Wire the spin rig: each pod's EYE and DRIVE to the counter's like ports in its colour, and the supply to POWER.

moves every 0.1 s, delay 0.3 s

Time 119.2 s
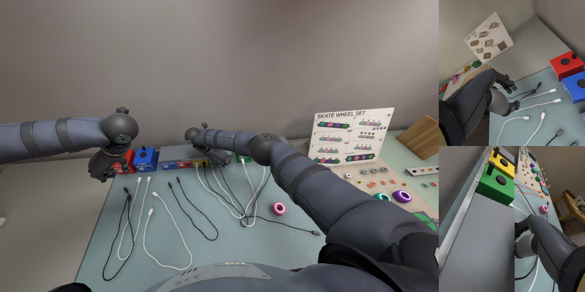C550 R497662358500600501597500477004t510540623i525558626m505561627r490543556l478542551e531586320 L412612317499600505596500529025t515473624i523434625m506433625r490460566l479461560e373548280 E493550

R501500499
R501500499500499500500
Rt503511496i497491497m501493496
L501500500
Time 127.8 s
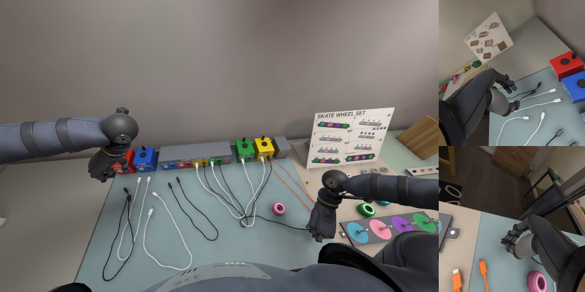C550 R589661281505600499469500405006t514535624i524556626m507557625r490540559l479540554e632561266 L412612317499600505596500529025t515473624i523434625m506433625r490460566l479461560e373548280 E493550

R463473505500485502500t502515495r499501499e490501530
R463475508499485502500t502517494i497490496m499493497e484501539
R464477511499484501500i497489496r499502499e479501544
R465480516500483500500t503518494
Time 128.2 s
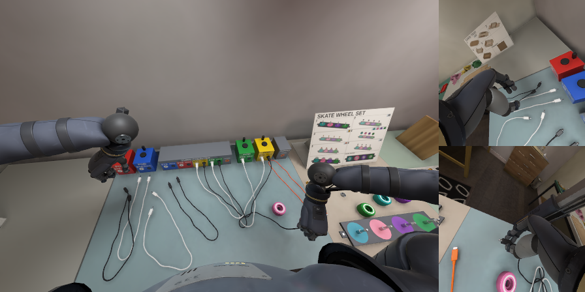C550 R574649282502600501490501401006t514535625i525556626m507557625r491541557l478541552e631562272 L412612317499600505596500529025t515473624i523434625m506433625r490460566l479461560e373548280 E493550

R466483520500483500500t503518494
R469489525500482501500
R472494529500481501500
R477500531500480500500
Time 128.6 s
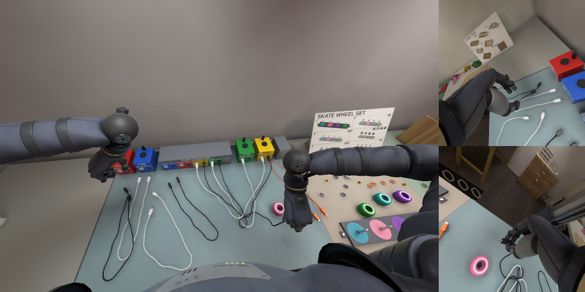C550 R558639288501600500515500401005t514536624i524556626m506557625r490543556l478542551e622562290 L412612317499600505596500529025t515473624i523434625m506433625r490460566l479461560e373548279 E493550

R482506533500479499500
R487510533501478499500e468502524
R491513531502477499500e470500520
R493515529502477499500
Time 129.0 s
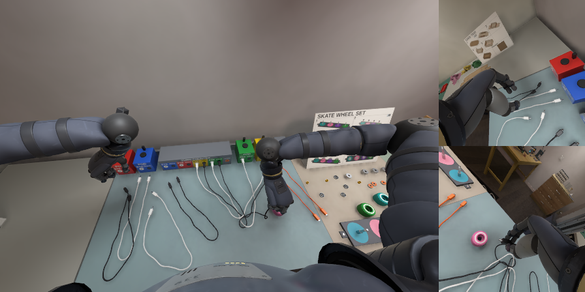C550 R548637299500600500540500408005t514536624i524556626m506557625r490543556l478542551e606563308 L412612317499600505596500529025t515473624i523434625m506433625r490460566l479461560e373548279 E493550

R495516529502476499500
R497517527502476499500
R498517526503476499500
R498517525504475499500
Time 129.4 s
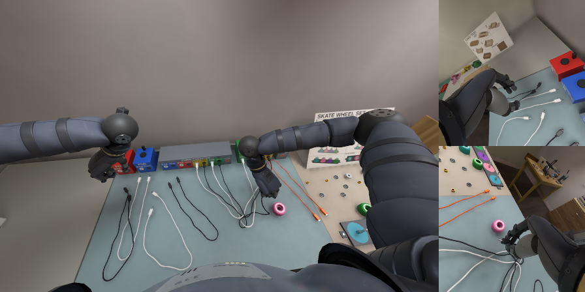C550 R543642313501600502569500427005t514536624i524556626m506557625r490543556l478542551e593564317 L412612317499600505596500529025t515473624i523434625m506433625r490460566l479461560e373548279 E493550

R498517524504475499500
R499516521504478499500
R500513518504481499500
R500509513503486500500
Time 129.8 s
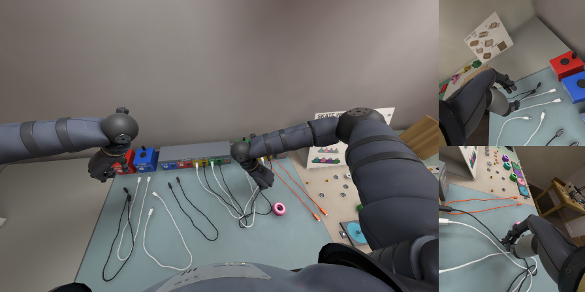C550 R542651327501600507593501462005t514536624i524556626m506557625r490543556l478542551e584566321 L412612317499600505596500529025t515473624i523434625m506433625r490460566l479461560e373548279 E493550

R500506509502491500500
R500503504
R500501501501499500500
hold
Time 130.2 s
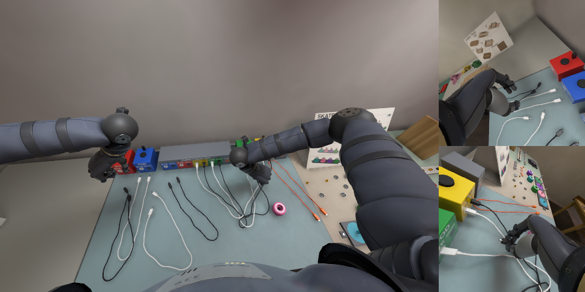C550 R541656334500599511599501487005t514536624i524556626m506557625r490543556l478542551e581566322 L412612317499600505596500529025t515473624i523434625m506433625r490460566l479461560e373548279 E493550

hold
hold
hold
hold
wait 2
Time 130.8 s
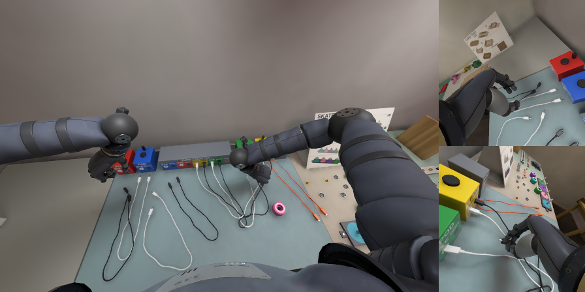C550 R541657335500599512599501490005t514536624i524556626m506557625r490543556l478542551e580567323 L412612317499600505596500529025t515473624i523434625m506433625r490460566l479461560e373548279 E493550

R499502509498500500500
R498504520497500500500
R496506528496501500500
R495507532495501500500
R496507532495501500500
R496506529496501499500
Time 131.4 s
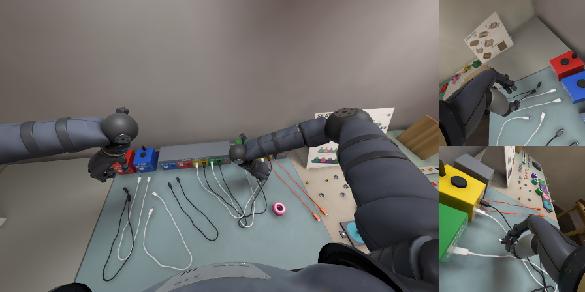C550 R541658341500600509599501489005t514536624i524556626m506557625r490543556l478542551e579567323 L412612317499600505596500529025t515473624i523434625m506433625r490460566l479461560e373548280 E493550

R497504523497500499500
R498501517
R499500512
R499500508
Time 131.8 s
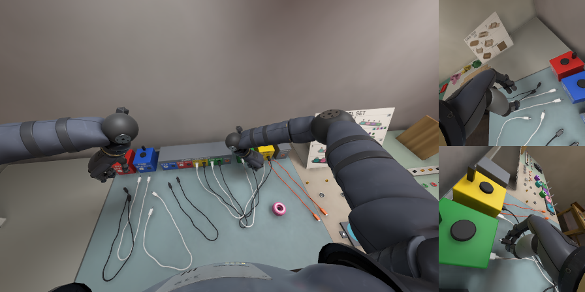C550 R539661354501600502599499488005t514536624i524556626m506557625r490543556l478542551e572569325 L412612317499600505596500529025t515473624i523434625m506433625r490460566l479461560e373548279 E493550

R499500505
R500499504
R500500503500501500500
R499500504
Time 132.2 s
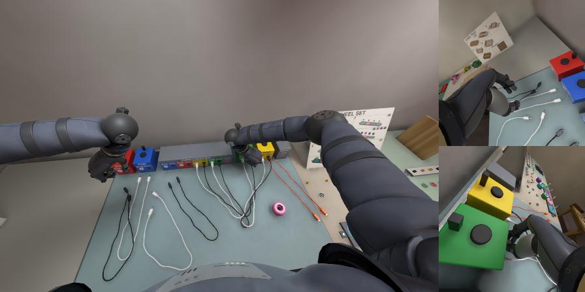C550 R538661359501600501599499488005t514536624i524556626m506557625r490543556l478542551e568570325 L412612317499600505596500529025t515473624i523434625m506433625r490460566l479461560e373548279 E493550

R498500505501502500500
R498500506501504500500
R497500509500505500500
R497500511500505501500
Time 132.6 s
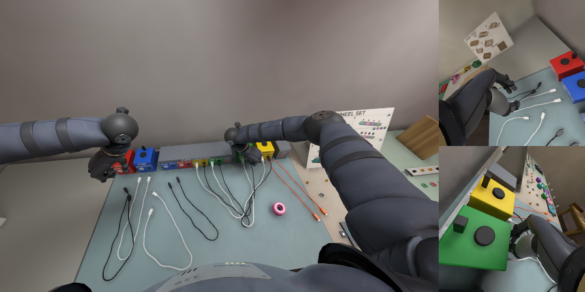C550 R538661360501600501599499487005t513536624i524556626m506557625r490543556l478542551e567571326 L412612317499600505596500529025t515473624i523434625m506433625r490460566l479461560e373548280 E493550

R496500512501505501500
R496500512501504500500
R496501512501505500500t505517494i498487495m500490496
R495502513501505501500
